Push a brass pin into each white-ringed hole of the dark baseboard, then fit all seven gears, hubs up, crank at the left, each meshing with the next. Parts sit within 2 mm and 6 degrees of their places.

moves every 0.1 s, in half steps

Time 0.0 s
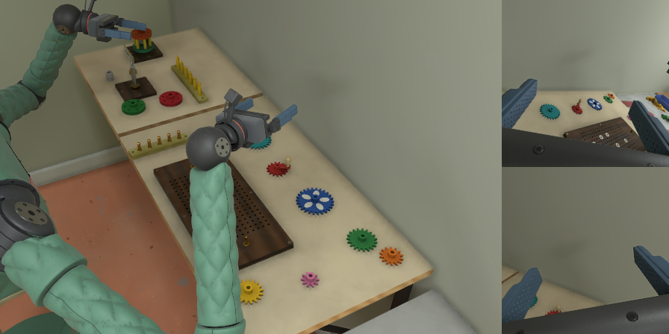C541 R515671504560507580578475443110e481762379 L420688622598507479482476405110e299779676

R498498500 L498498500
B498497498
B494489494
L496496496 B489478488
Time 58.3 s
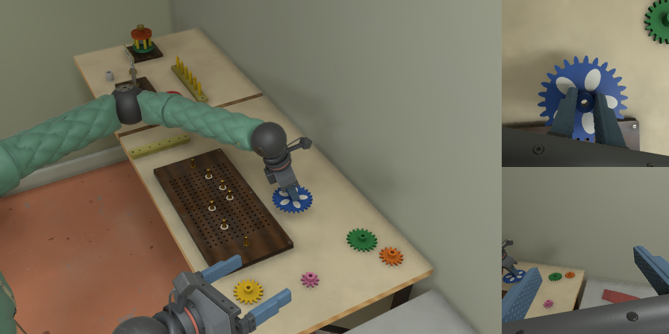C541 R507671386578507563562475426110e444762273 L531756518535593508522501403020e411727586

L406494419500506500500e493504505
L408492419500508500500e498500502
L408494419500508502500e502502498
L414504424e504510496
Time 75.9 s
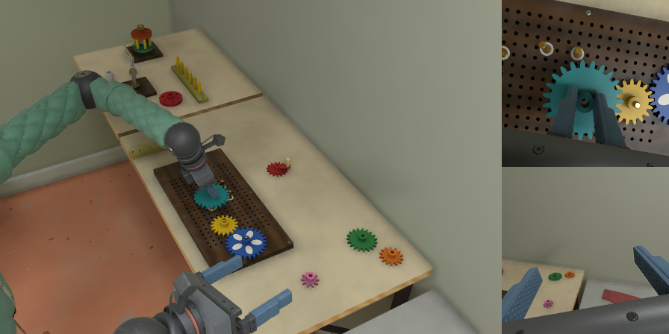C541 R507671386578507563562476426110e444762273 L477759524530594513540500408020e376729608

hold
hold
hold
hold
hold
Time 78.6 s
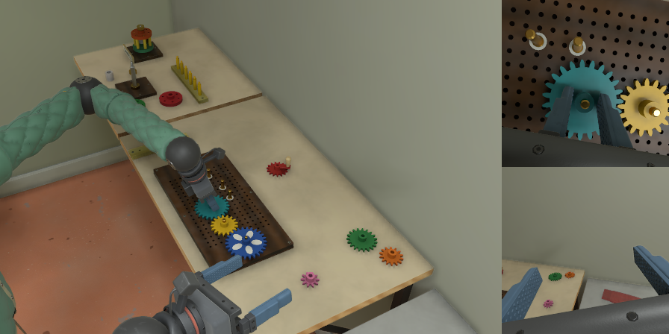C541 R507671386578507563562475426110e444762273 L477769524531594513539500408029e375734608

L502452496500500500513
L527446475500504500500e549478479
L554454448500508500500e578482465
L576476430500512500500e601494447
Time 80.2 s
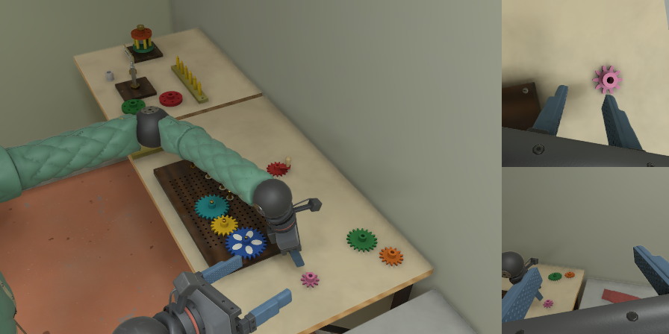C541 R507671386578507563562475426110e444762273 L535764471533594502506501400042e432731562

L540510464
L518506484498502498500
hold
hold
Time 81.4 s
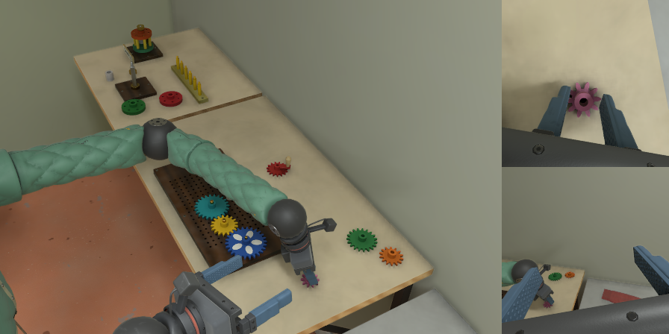C541 R507671386578507563562475426110e445762273 L542773465534594501503500400036e436735556

L496510502
hold
L498496500
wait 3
L498496502500500500464
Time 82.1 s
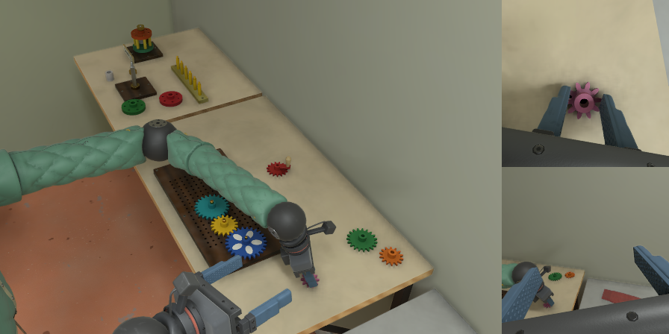C541 R507671386578507563562475426110e445762273 L542774465534594501503500400036e436736556

hold
hold
hold
hold
hold
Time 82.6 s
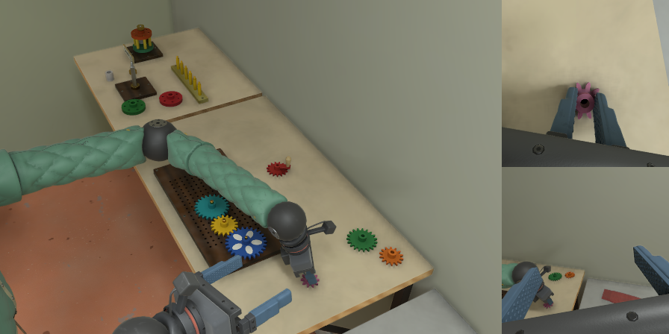C541 R507671386578507563562475426110e445762273 L542774465534594501503500400020e436736556

L498484502
L498462502
L491436511500496500500
L477416528500490500500
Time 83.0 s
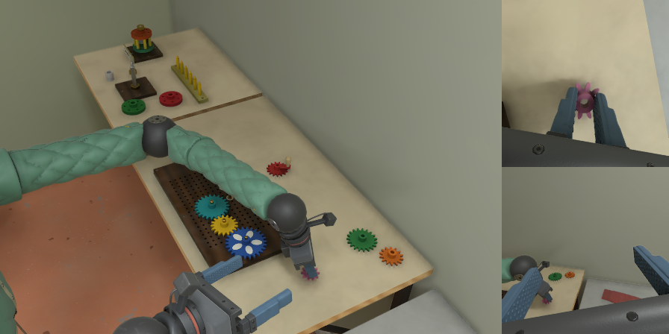C541 R508671386578507563562476426110e445762273 L541766466534594502505500400020e436733556

L460422552500484500500
L443450576500480500500
L434476589500478500500
L429488597500476500500
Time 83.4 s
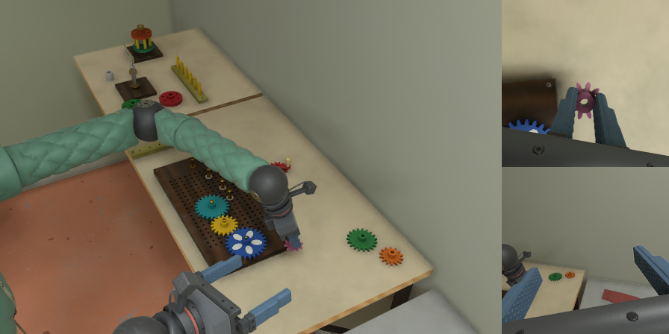C541 R507671386578507563562475426110e445762273 L530757482534594507519500402020e428728568

L429494595500476502500e442500568
L429494597500476502500
L427492596500476500500
L427494594500476500500
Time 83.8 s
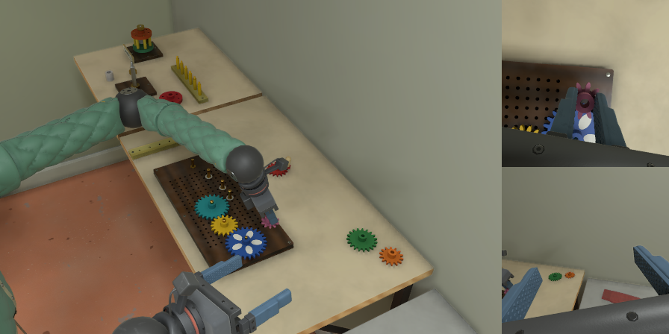C541 R507671386578507563562475426110e444762273 L515756501532594512536500407020e414728583

L429494595500476500500
L429494595502476502500
L429494595502476502500
L429494595500476502500
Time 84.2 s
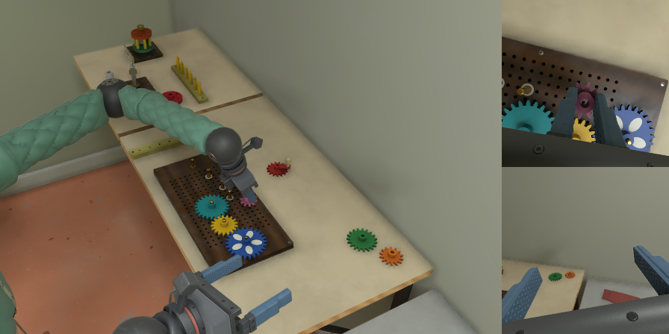C541 R507671386578507563562475426110e444762273 L501755520529594518551500414020e399728596

L429500593500478500500e420500551
L434510583500482500500
L450520565500488500500
L474526535
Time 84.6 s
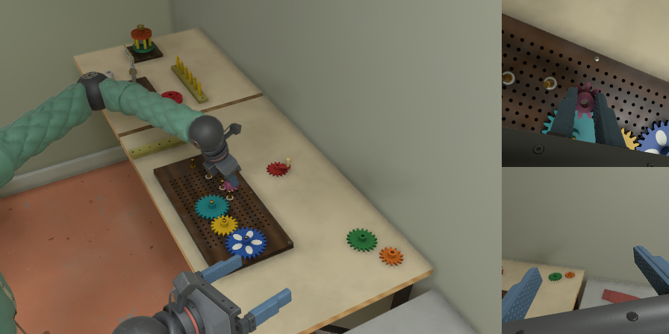C541 R507671386578507563562475426110e445762273 L490758535528594521560500420020e382728605

L491522511
L498512502
hold
hold
hold
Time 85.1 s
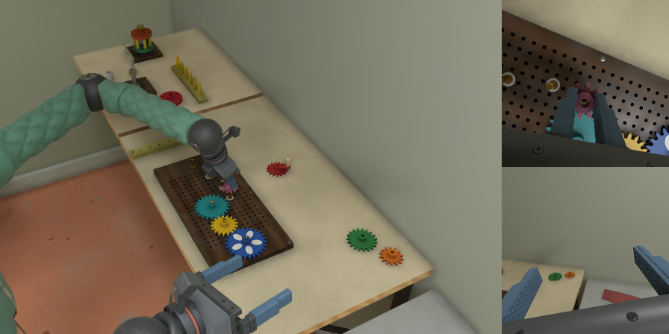C541 R507671386578507563562475426110e445762273 L489760536527594521560500420020e380730606

L498502500
L498506500500502500500
L498512500
L498516500
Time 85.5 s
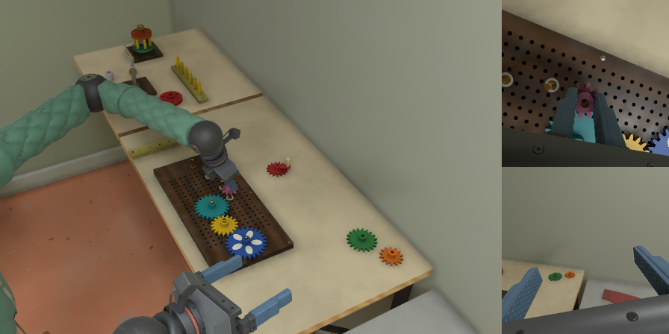C541 R507671386578507563562475426110e445762273 L489762536527594521560500420020e380731606

L498522500
L498526502
L496526502
L496524502
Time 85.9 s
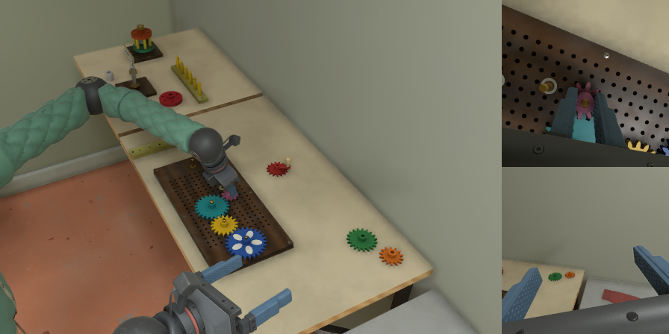C541 R507671386578507563562475426110e445762273 L489768536527594521560500420020e380733606

hold
L498504502
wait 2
L498498500500500500510
L498498500500500500509
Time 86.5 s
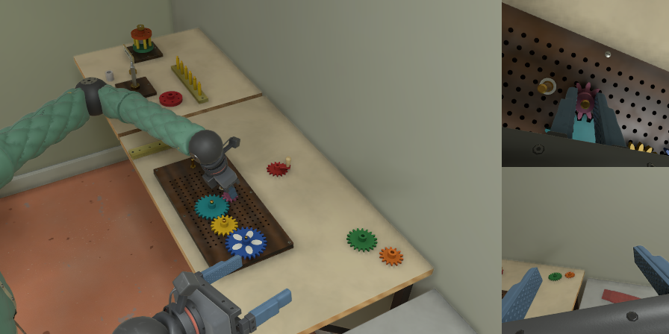C541 R507671386578507563562475426110e445762273 L489769536527594521560500420020e380734606

hold
L498498502
L498484502
L498460502
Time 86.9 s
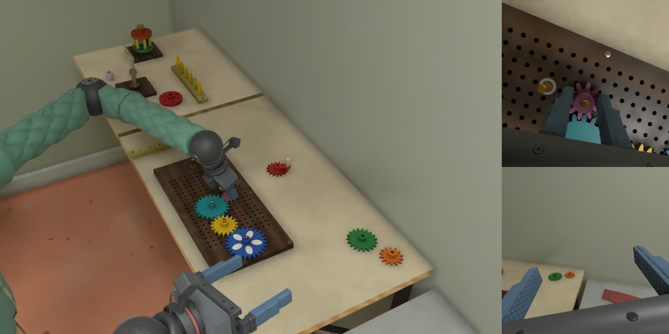C541 R507671386578507563562475426110e445762273 L489769536527594521560501420029e380734606

L519444490500502500513
L557448472500506500500
L590466456500510498500e590484452
L604488451500514498500
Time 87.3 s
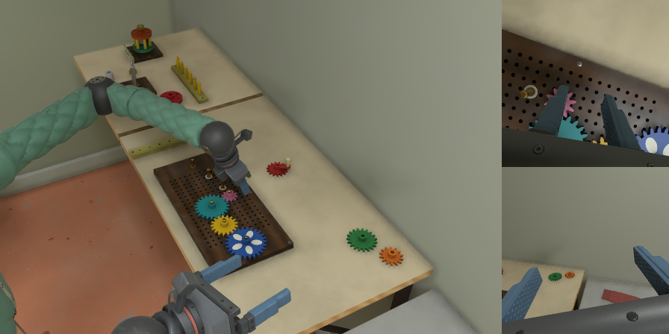C541 R507671386578507562562475426110e445762273 L500759531528594520556500417042e390730601

L608498450500516496500
L609500448500518496500
L606502450500518496500
L609502448500518496500
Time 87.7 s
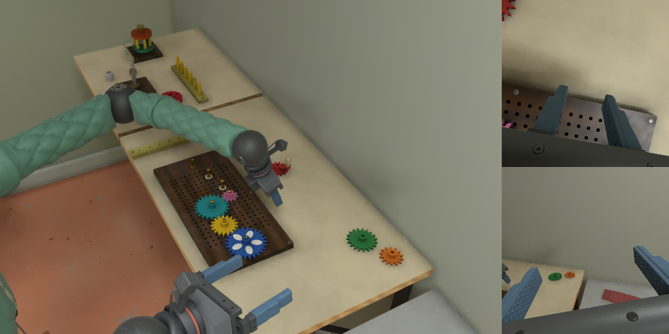C541 R507671386578507563562475426110e446762273 L522760520531594516546500411042e407730589

L610504448502518496500
L610504448503518494500
L608504450501518494500
L606502450500518496500
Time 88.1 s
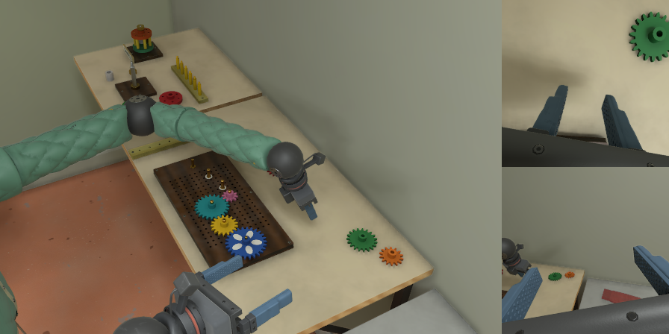C541 R508671386578507563562476426110e446762273 L545761509535593513535500406042e423729574

L606502450500518496500
L609502448500520496500
L606504450501518494500
L606502450501518494500
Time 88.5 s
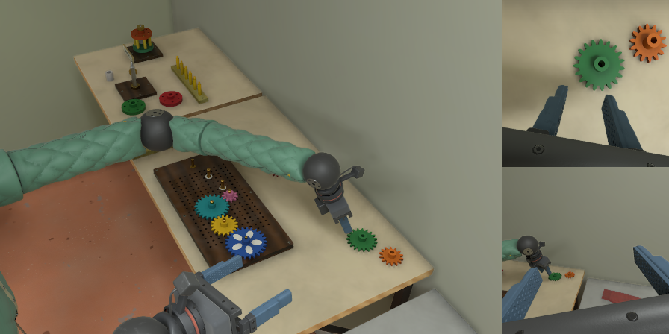C541 R508671386578507563562475426110e446762273 L568763498538592509522500403042e437728555

L606502450500518496500
L609502448500516496500
L591506456500510496500
L568508467500506496500
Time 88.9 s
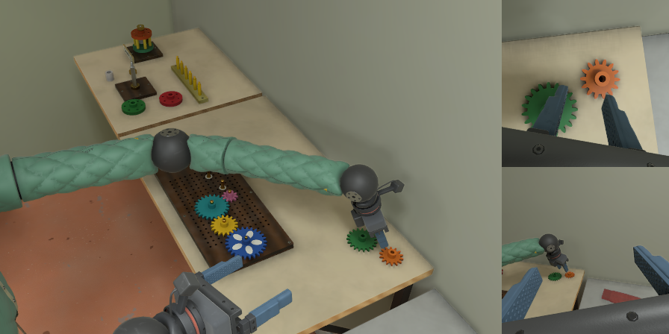C541 R508671385578507563562476426110e446762273 L589764488540592505512500401042e449726531

L538506484
L515502496
hold
hold
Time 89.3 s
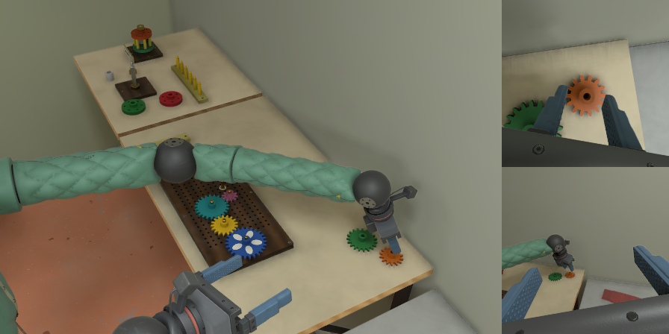C541 R507671386578507563562475426110e446762273 L595766486541591504511500401042e452726523

hold
Re490506499 L500510498500500500494
L505522494500500504500
L505528494
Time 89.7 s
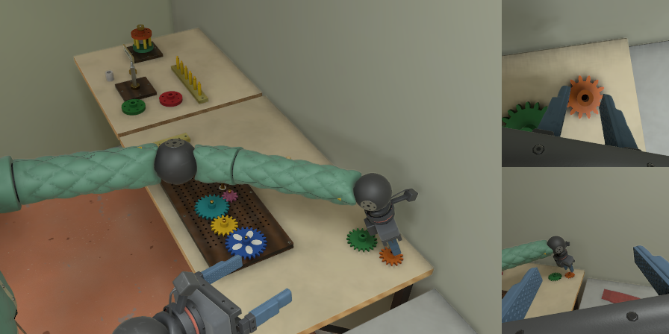C541 R507671385578507563562475426110e445761273 L596768485540592504511500401036e452726520

L500528496
L498522502500500500500
L496516502
L494508501
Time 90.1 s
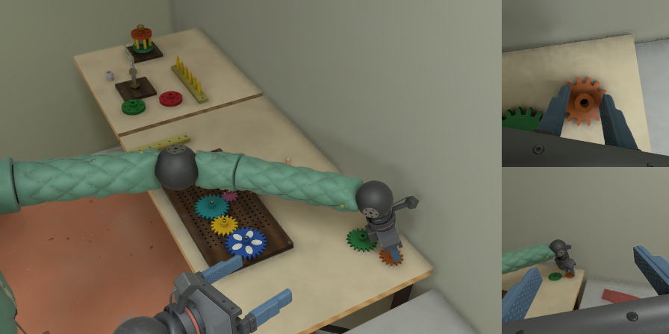C541 R507671386578507563562475426110e445762273 L597774485539592504511500401036e453728518

hold
hold
hold
L496496502500500500464
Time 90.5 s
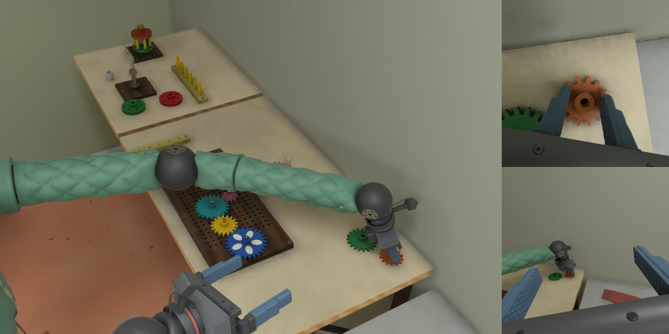C541 R507671386578507563562475426110e445762273 L596774484539592504511500401036e453729519

hold
hold
hold
L496482502
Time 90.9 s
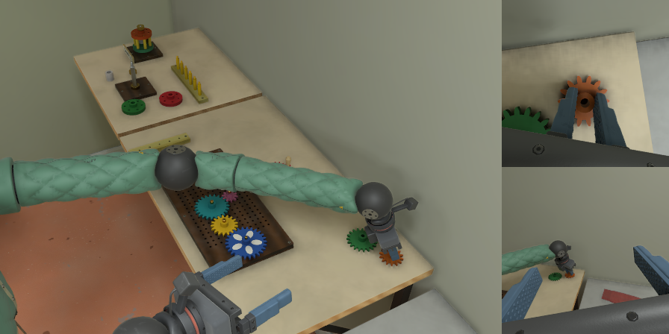C541 R507671386578507563562475426110e445762273 L596774485539592504511500401020e453729519

L496458502
L483432508
L462416518
L435422537
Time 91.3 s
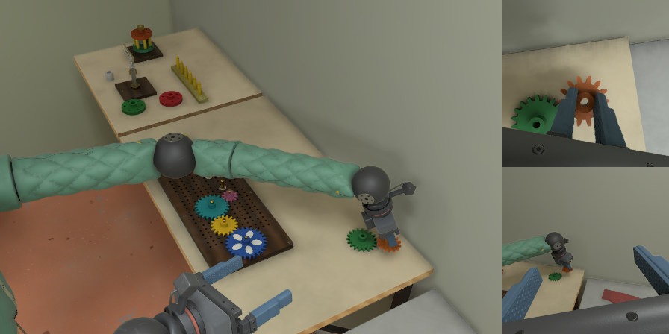C541 R507671386578507563562475426110e445762273 L592761487539592505511501401020e451723525

L412452548498498500500
L397480559500496502500
L395494557500496502500
L395496555
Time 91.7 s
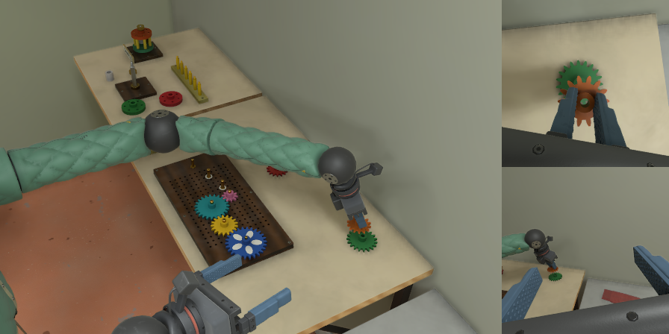C541 R507671386578507563562475426110e445762273 L572756498539592506513501401020e440723550

L391496558498498502500
L391496558498498502500
L391496558500496502500
L393496558
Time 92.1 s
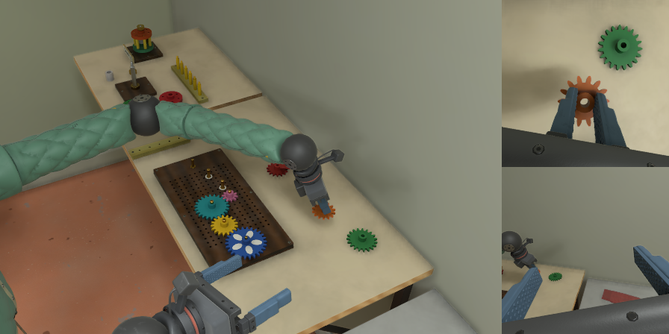C541 R507671386578507563562475426110e445762273 L550756509539592506515500401020e425726572

L393496558500496502500
L393498560
L393498558
L393496558500498502500
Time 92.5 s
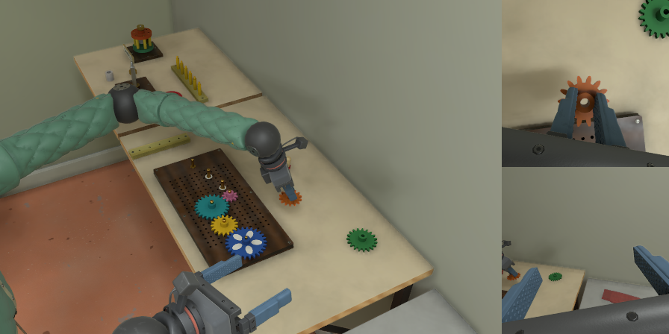C541 R507671386578507563562475426110e445762273 L529755521539592507517500401020e408727588

L393496558500496502500
L393496558500496500500
L391496560498496500500
L391496560
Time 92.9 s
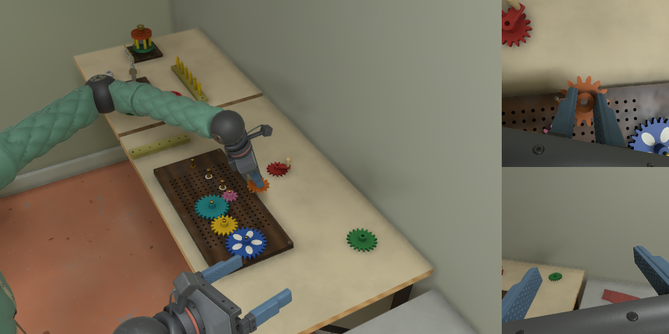C541 R507671386578507563562475426110e445762273 L507755533539592508519500402020e389728602

L395496559500498502500
L397502557
L401512553500498502500
L425522542
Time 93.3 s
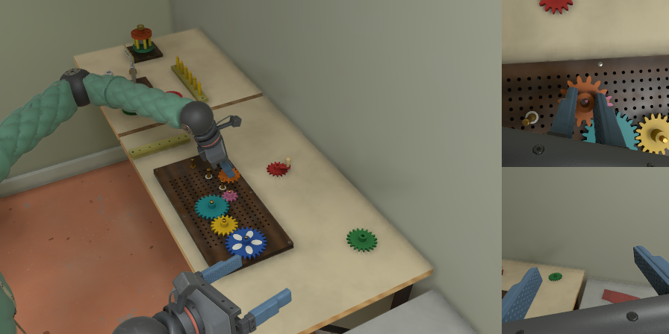C541 R507671386578507563562475426110e444762273 L487756544538592508520500402020e368729612

L459528524e462506512
L487524507
hold
hold
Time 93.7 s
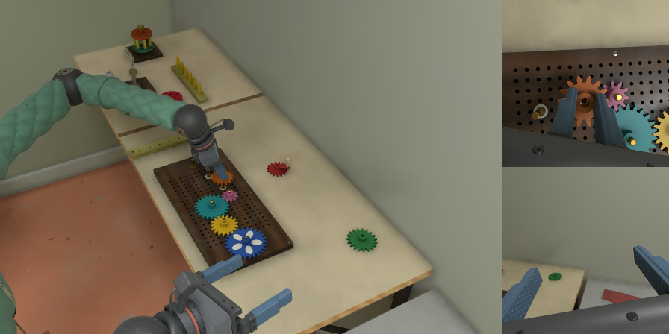C541 R508671386578507563562475426110e444762273 L484760546538592508521500402020e362730614

hold
L496496502
hold
hold
